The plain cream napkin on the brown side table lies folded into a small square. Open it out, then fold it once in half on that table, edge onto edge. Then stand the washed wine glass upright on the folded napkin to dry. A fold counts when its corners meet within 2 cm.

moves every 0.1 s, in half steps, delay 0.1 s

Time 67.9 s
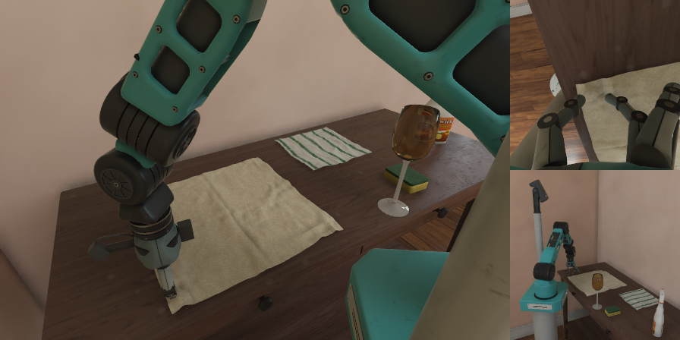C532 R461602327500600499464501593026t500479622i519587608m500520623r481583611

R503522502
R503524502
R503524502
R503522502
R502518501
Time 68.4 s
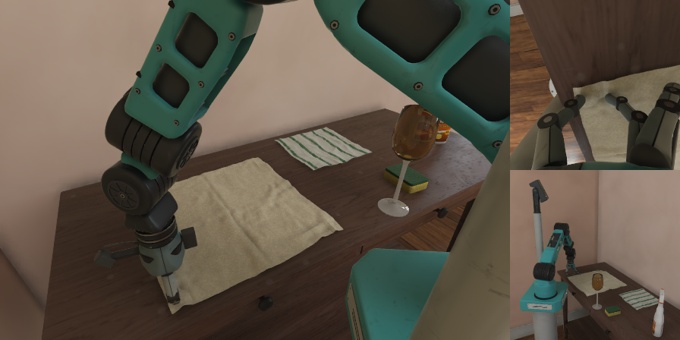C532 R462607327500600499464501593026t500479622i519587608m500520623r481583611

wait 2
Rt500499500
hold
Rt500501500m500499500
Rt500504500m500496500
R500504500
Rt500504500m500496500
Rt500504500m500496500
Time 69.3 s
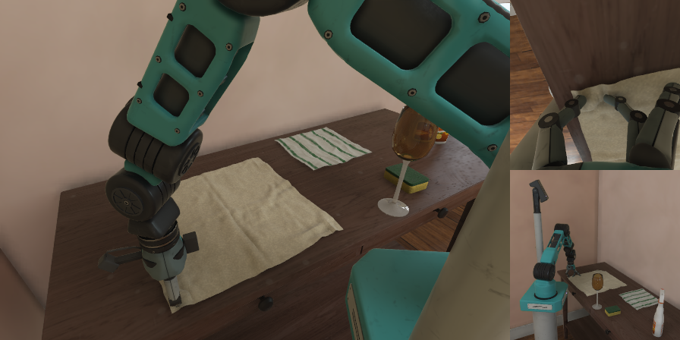C532 R462609327500600499464501593022t500481621i519587608m500517623r481583611

Rt500504500m500496500
R501502498500498500500t500504500m500496500
Rt500504501m500496501
R500504500t500504501m500496501
Rt500504500m500496500
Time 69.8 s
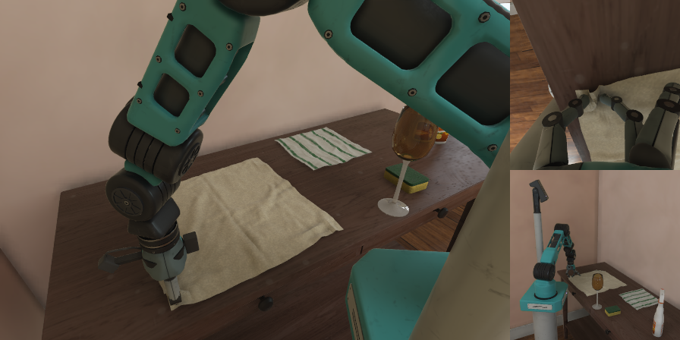C532 R462609327500600499463501593012t500486621i519587608m500513623r481583611

R502504501t500505500m500495500
Rt500505500m500495500
R500502500t500505500m500495500
Rt500504500m500495500
R500504500t500505500m500495500
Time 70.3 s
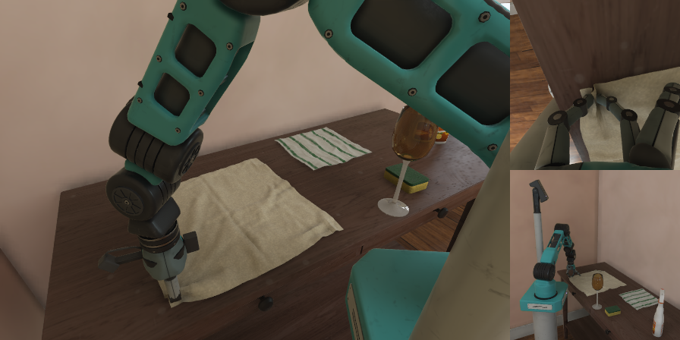C532 R462609327500600499463501593000t500492622i519587608m500507623r481583611

Rt500506500m500494500
R500504500t500505498i500499501m500493497r500502498
R500504500t500508496i500496503m500490495r500499500
Rt500508496i500495505m500489495r500498502
Ri500495504r500498502
R500502500i500495504r500499501
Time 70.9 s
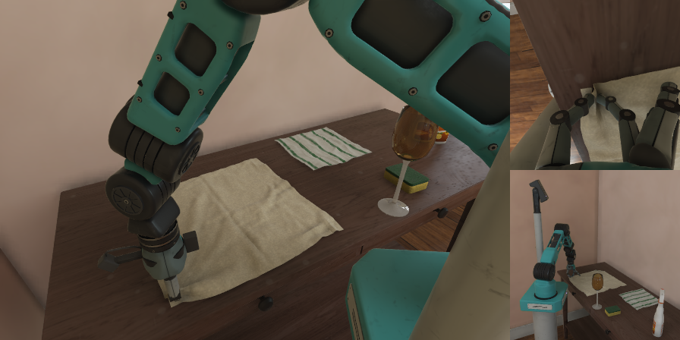C532 R462609327500600499463501593000t500492623i519583611m500506624r481581613

Ri500495504
Ri500495504r500499501
R502498501
R507484504500502500500i500499500
R511468509500504500500i500501499
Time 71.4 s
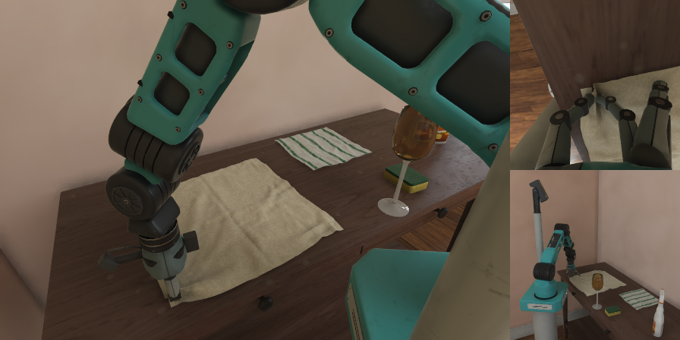C532 R462609327500600499463501593000t500492623i519577616m500506624r481579614

R513458513500506500500
R513460513
R507474507
hold
hold
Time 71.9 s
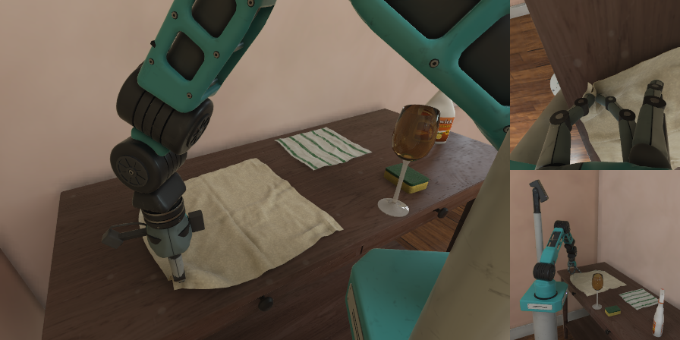C532 R465599330500600499466501594000t500492623i519575617m500506624r481579615

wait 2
R509484508500504500500
R517464518500508500500
R526450526500512500500
R539446532498514499500
R553448539500514500500
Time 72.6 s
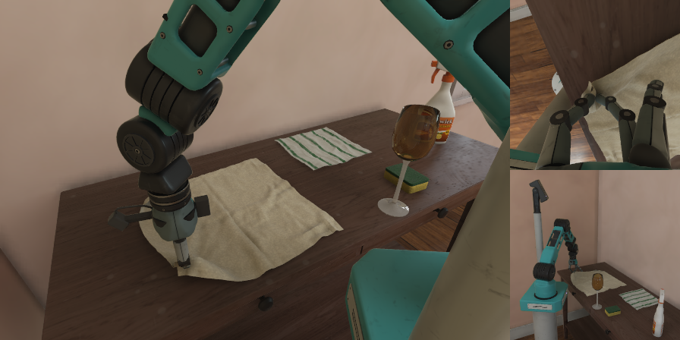C532 R469593333500600499472501596000t500492623i519575617m500506624r481579615

R565454544500514500500
R571464545500514500500
R575474546500512500500
R580480546500512500500
R580488546499512497500
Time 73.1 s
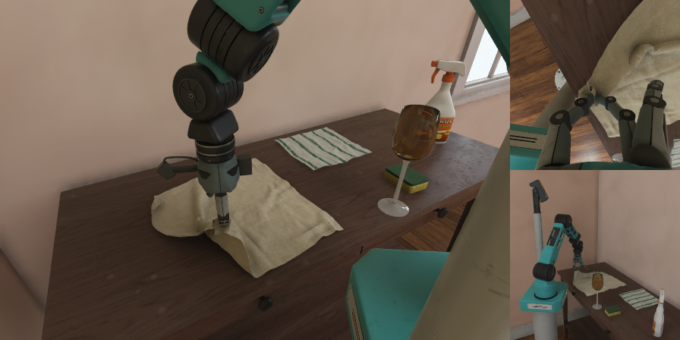C532 R487581345499600499485501599000t500492623i519575617m500506624r481579615

R581498545499512497500
R582508543500512500500
R583516541500514500500
R581522537501514498500
R579532536501512498500
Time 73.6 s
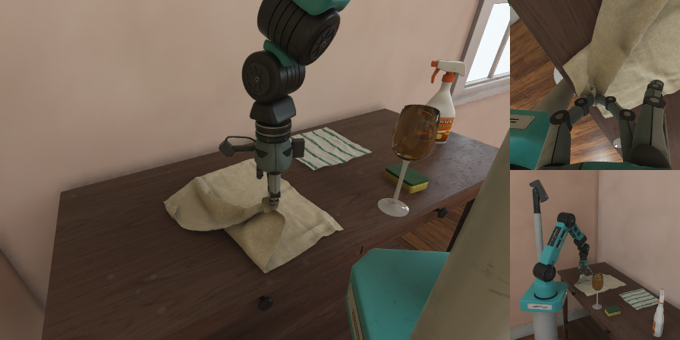C532 R509582357500600498497502600000t500492623i519575617m500506624r481579615

R575542534500512500500
R568550527500512500500
R558554521500510500500
R547548516500508500500
R536540511501506498500
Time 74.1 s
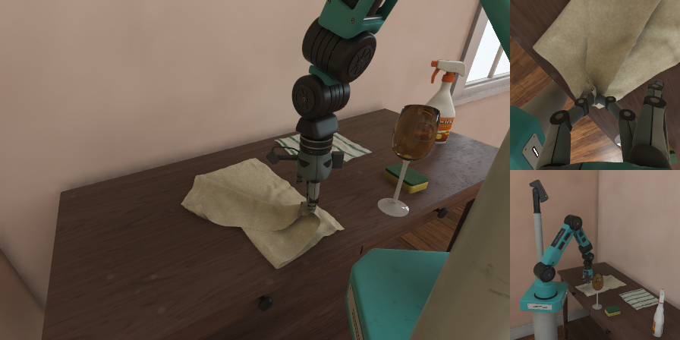C532 R529593366499600498508502600000t500492623i519575617m500506624r481579615

R518524505501504498500
hold
hold
hold
hold
R500500500500476500500
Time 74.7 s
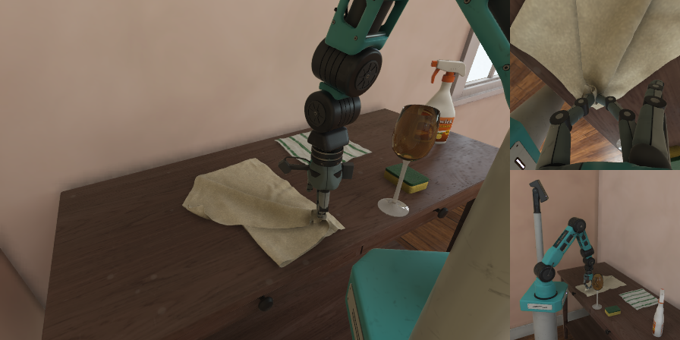C532 R534599367500600499511501599000t500492623i519575617m500506624r481579615

R500500500500452500500
R500500500502432501500
R500500500502416501500
R500500500500406500500
R499500502500402500500
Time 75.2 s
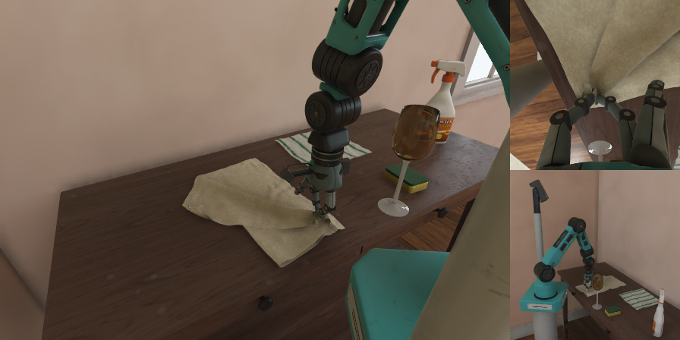C532 R534599367500600499463501593000t500492623i519575617m500506624r481579615

R499500502500400500500
R500500500500400500500
R500500500499404502500
R500500500499410502500
R500500500500420500500
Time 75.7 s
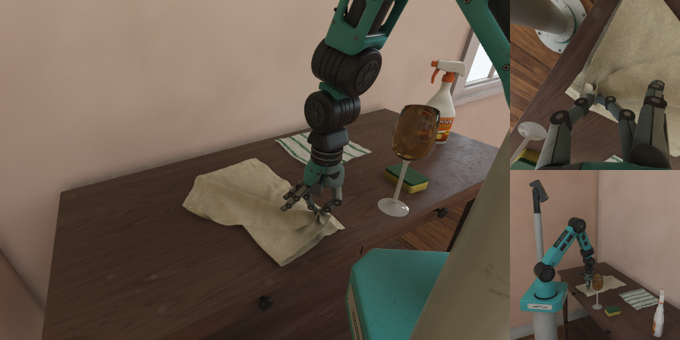C532 R533599367500600499403500524000t500492623i519576617m500506624r481579615

R501500498500434500500
R504504500502456501500
R507508500502474501500
R510510499500478500500
R512514500500476500500
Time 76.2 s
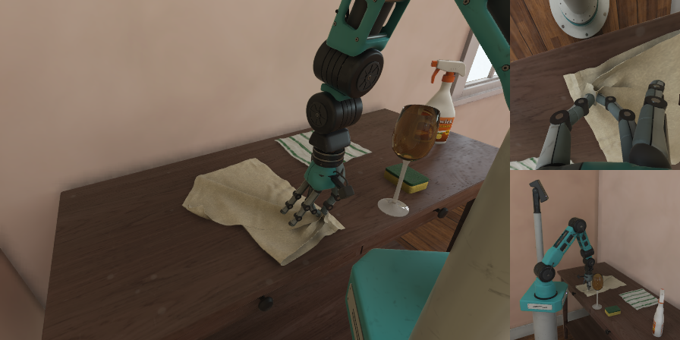C532 R534600367499600499404499471000t500492623i519576617m500506624r481579615

R512516500500472500500
R513516499500470500500
R513516499500472500500
R512514500500474500500
R509510501500480500500
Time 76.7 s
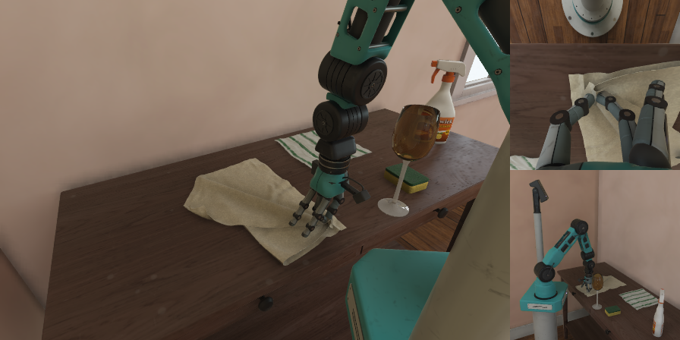C532 R538604367500600499415499447000t500492622i519576617m500506624r481579615

R506508499500486500500
R503504499
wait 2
R500500500
Ri500503498
Rt500503498i500504497m500495497r500501499
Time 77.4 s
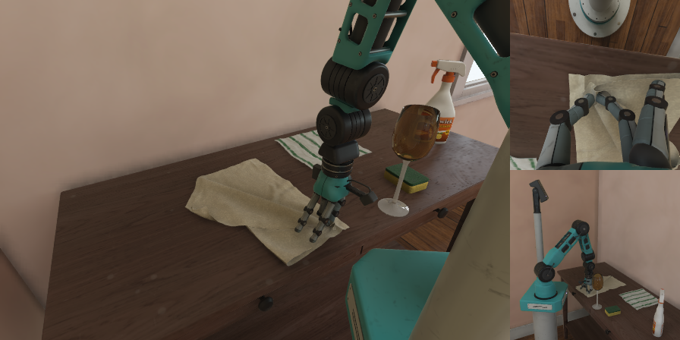C532 R539606367500600499421499438000t500492622i519576617m500506624r481579615

Rt500494499m500505498r500504497
Rt500488499i500508494m500511499r500507494
Rt500487500m500513500
Rt500491500m500509500
hold
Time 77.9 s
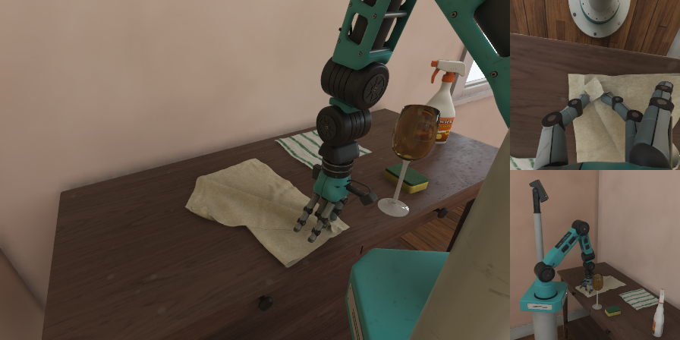C532 R539606367500600499421499438019t500483622i519582612m500516623r481583611

Ri500503497r500503497
Ri500503497
R503500502i500503497
R507500504r500502498
R511500505
R513500501
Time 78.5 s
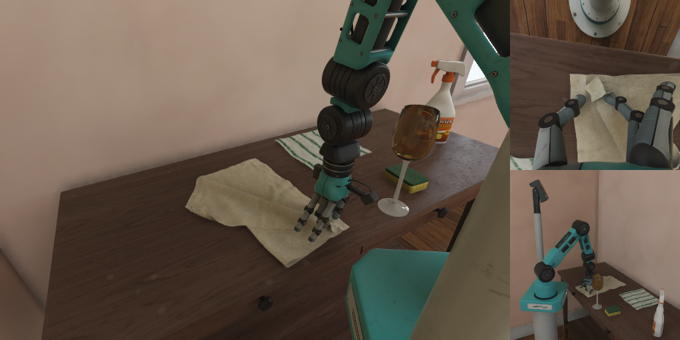C532 R540606367500600499421499438024t500480622i519583611m500519623r481584611

Rr500502498
R503500499
hold
Rr500502498
R502498501t500498500m500502500
R511490509t500494500m500506500
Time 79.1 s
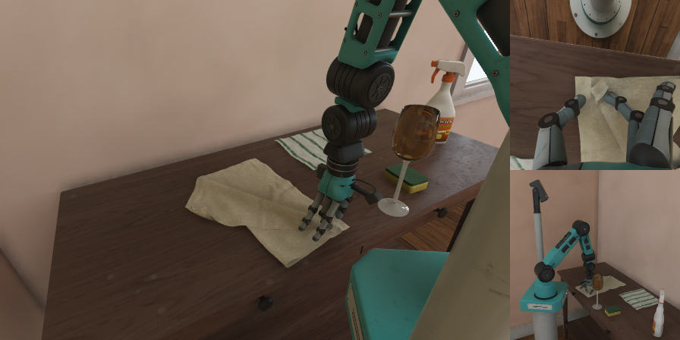C532 R542606367500600499421499438024t500480622i519583611m500519623r481582612

R520482517t500491500m500509500r500502498
R518468521t500492500m500508500
R504458519r500502498
R482448517501498498500
R459446516501496498500
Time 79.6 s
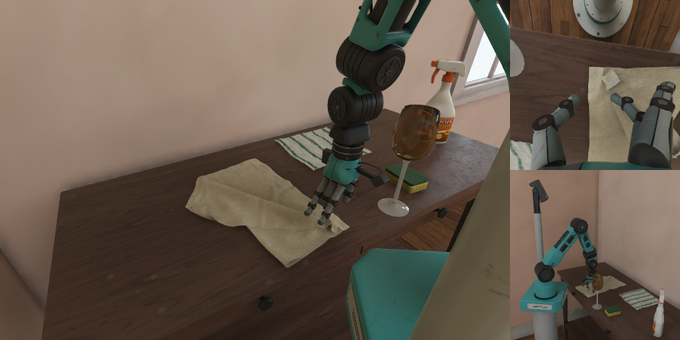C532 R544598372500600499422499438042t500471622i519583611m500528623r481580613

R433462516500494500500
R412482515500492500500
R403490514501490498500
R401490513503490499500
R401490513503490499500
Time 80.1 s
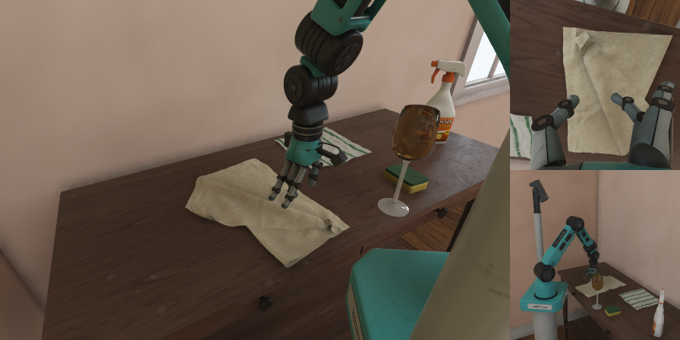C532 R522590376501600500426501432043t500470622i519583611m500528623r481580614

R404492512500490500500
R404498512500490500500
R404504512502492501500
R403512514502492501500
R406520513500490500500
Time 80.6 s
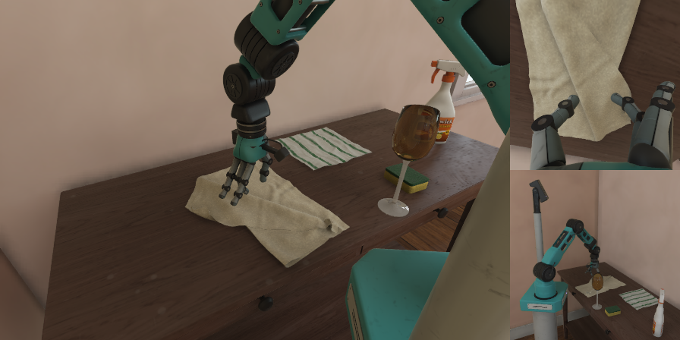C532 R495589380501600501433502426043t500470622i519583611m500528623r481580614

R406526513500490500500
R409526513499492502500
R419522512499492502500
R430518510502494501500
R444516507502496501500
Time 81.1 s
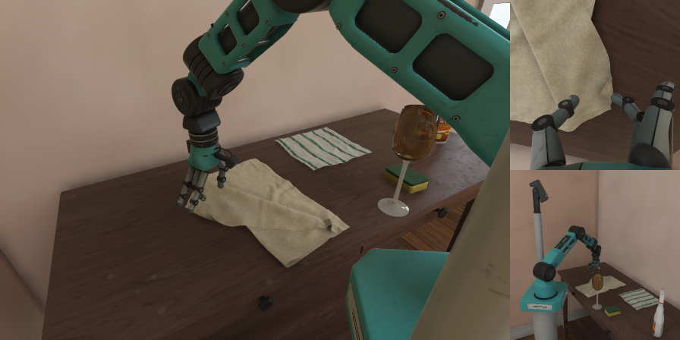C532 R471595384501600500439501421043t500470622i519583611m500528623r481580614

R461512506499496502500
R480506506
hold
hold
R500500500
R500502500t500498500m500502500
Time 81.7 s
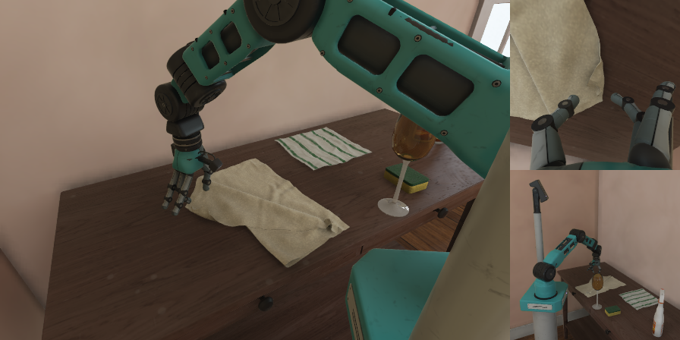C532 R464597385501600500441501419043t500470622i519583611m500528623r481580614

R500516496t500496500m500503500
R502528494502498501500t500497500
R500534493
R500534493500498500500
R502532494
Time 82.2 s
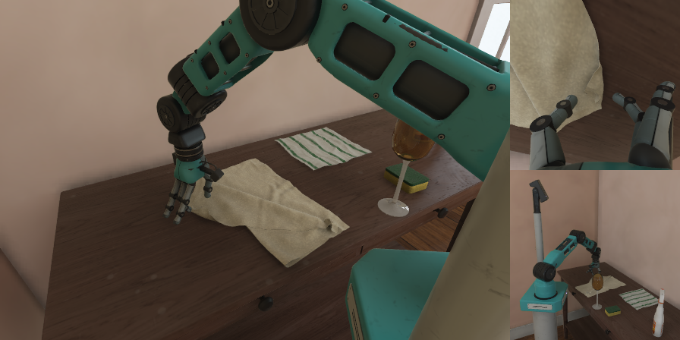C532 R464604383500600501442501419049t500468622i519583611m500531623r481580614

R502526494
R500514496
hold
hold
R505500492t500502500i500503497m500498500r500506495
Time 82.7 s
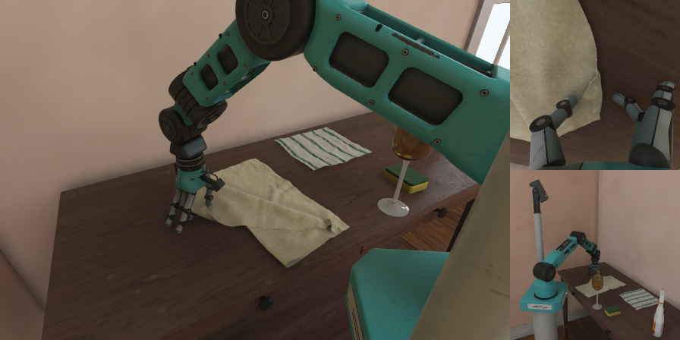C532 R464608382500600501442501419049t500468622i519583611m500531623r481580614

R512500484t500505500m500495500
R514500483
R511500483t500505500m500495500r500503497
R506500487t500505500m500495500
Rt500505500m500495500
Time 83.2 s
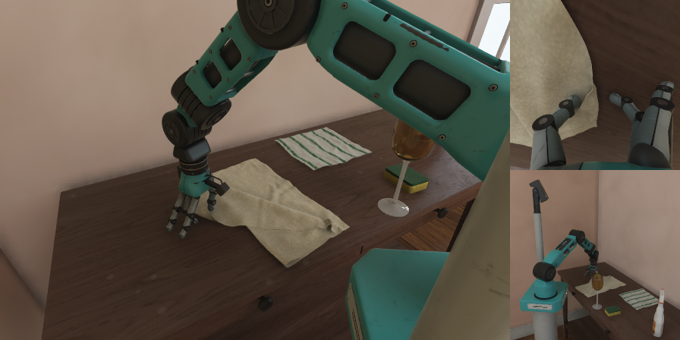C532 R467608378500600501442501419039t500472622i519583611m500526623r481585610

Rt500505500m500495500
R497500501t500505500m500496500
Rt500505500m500496500
R498500499t500505500m500496500
R498500499t500505500m500496500
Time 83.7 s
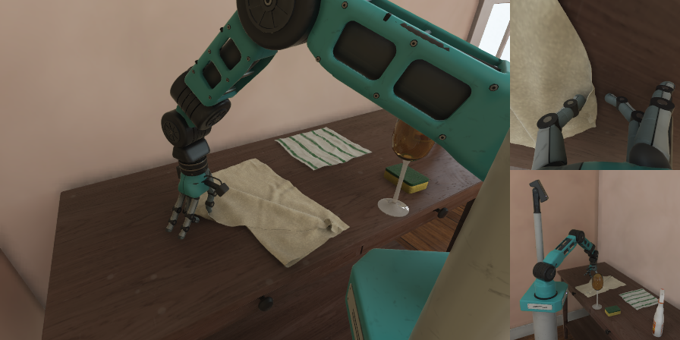C532 R466608378500600501442501419026t500479622i519583611m500519623r481583611

R498500499t500505500m500496500
R497500501t500505500m500496500
R495498504t500505500m500496500
R497498505t500505500m500496500
R497498505t500505500m500496500
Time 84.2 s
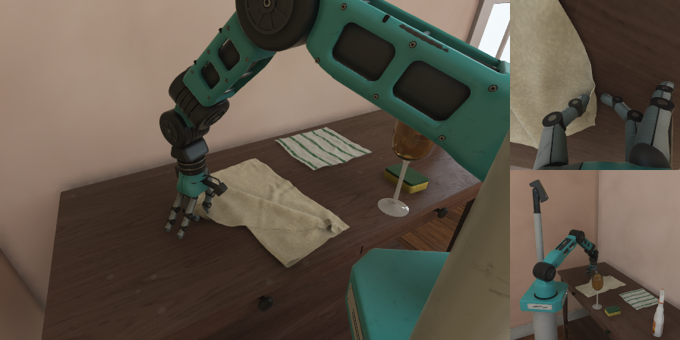C532 R465608378500600501442501419014t500486622i519583611m500514623r481583611

R497498505t500505500m500496500
R497498505t500505500m500496500
R496500507t500505500m500496500
R496500507t500505500m500496500
Rt500505500m500495500
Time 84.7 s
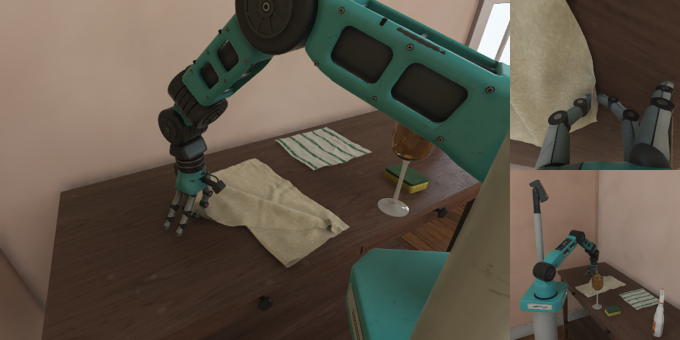C532 R464608380500600501442501419001t500492622i519583611m500508623r481583611

Rt500505500m500495500
Rt500506500m500494500
Rt500507499m500493499
Rt500506498i500503497m500492497
Rt500509495i500501499m500487494r500500499
R503498499t500510495i500499501r500498501
R517486496i500498502r500497502
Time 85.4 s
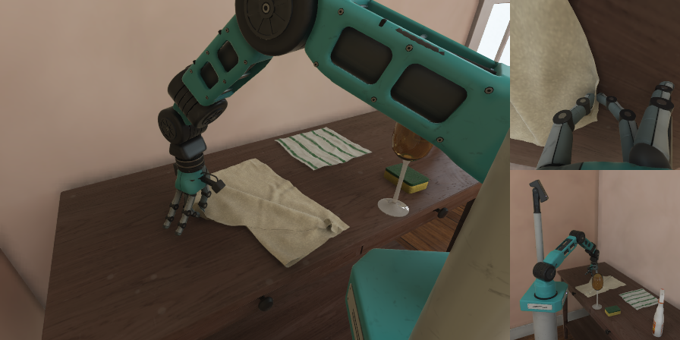C532 R464607380500600501442501419000t500494624i519582612m500508625r481582612

R533474493500498500500r500499501
R550464499500496500500i500498501
R562456507500496500500r500501499
R568456520500494500500i500499501
R570460535500492500500i500496503
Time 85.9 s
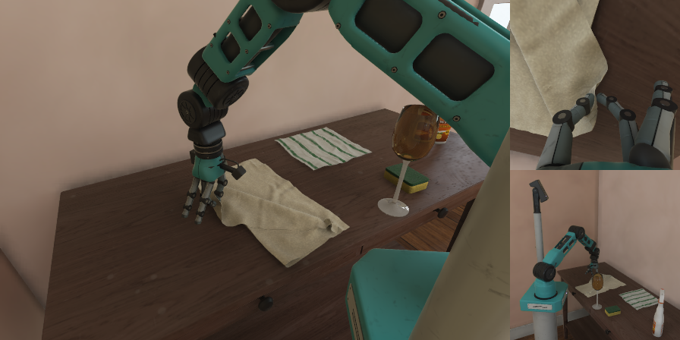C532 R477598381500600501444501417000t500494624i519579614m500508625r481578615

R569466549500494500500i500496503r500498501
R566472557500494500500i500499501r500497502
R562482563498494499500r500496502
R554488571499494497500r500497502
R548498576501494498500i500501499r500497502
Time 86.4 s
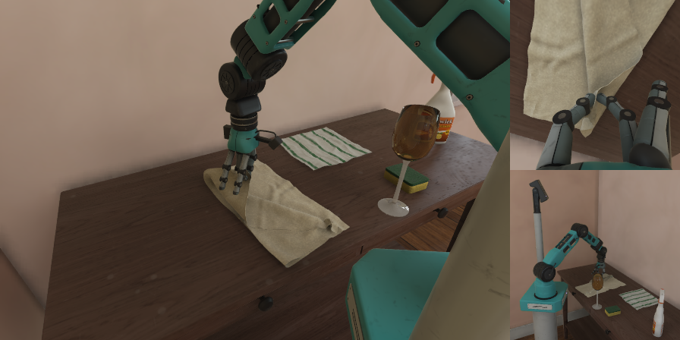C532 R495591396500600500450500414000t500494624i519577616m500508625r481575617

R541506581500494500500
R532514583500494500500
R524520584501492498500
R517528585501492498500
R506534583502494501500
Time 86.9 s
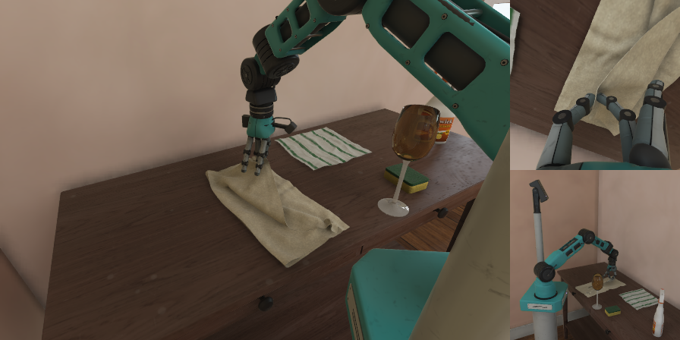C532 R504594419501600500456500410000t500494624i519575617m500508625r481573618

R493540574502496501500
R483540563500496500500
R477534547
R474522533
R482510517
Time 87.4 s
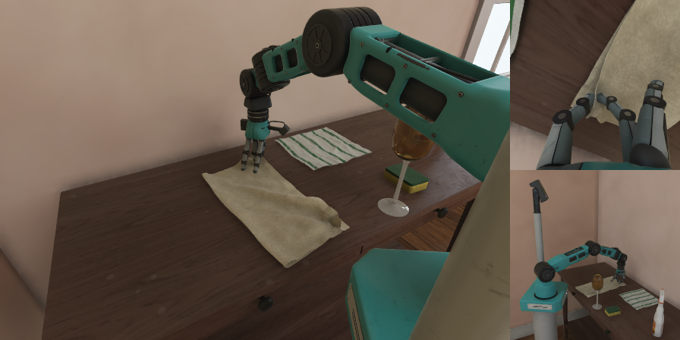C532 R501604436500600500459500409000t500494624i519575617m500508625r481573618

hold
hold
hold
R500506504
R502512508
R503514509
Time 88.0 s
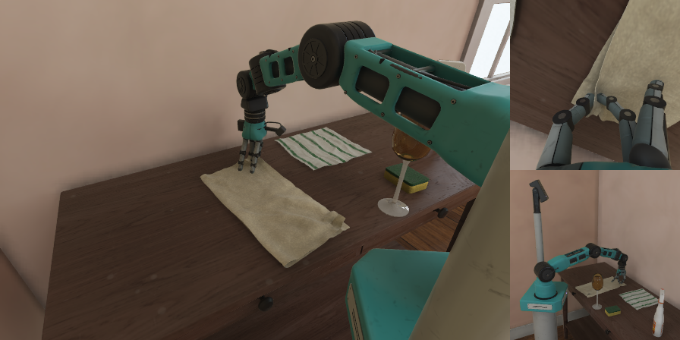C532 R499605438500600500459500409000t500494624i519575617m500508625r481573618

R502510508
hold
hold
hold
hold
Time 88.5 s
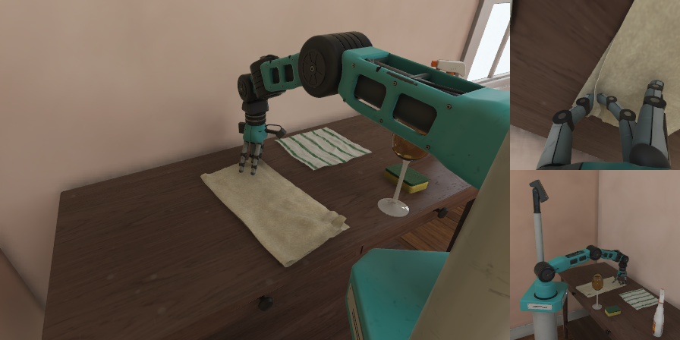C532 R500607439500600500459500409000t500494624i519575617m500508625r481573618

Rt500509496
Rt500503497m500493496r500503498
Rt500492498i500509493m500504498r500509493
Rt500485498i500508494m500512498r500511492
Rt500484499i500507494m500514499r500510492
Rt500489500i500504497m500510500
Ri500503497r500504497
hold
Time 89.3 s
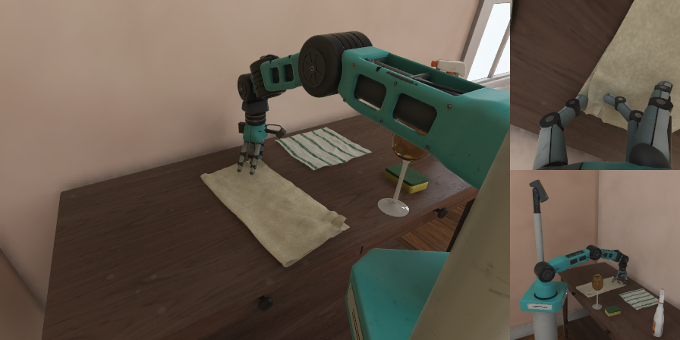C532 R500607439500600500459500409024t500480622i519581613m500519623r481584610

Ri500503497
Ri500505496
hold
hold
R502490501502510501500
R501480503502522501500
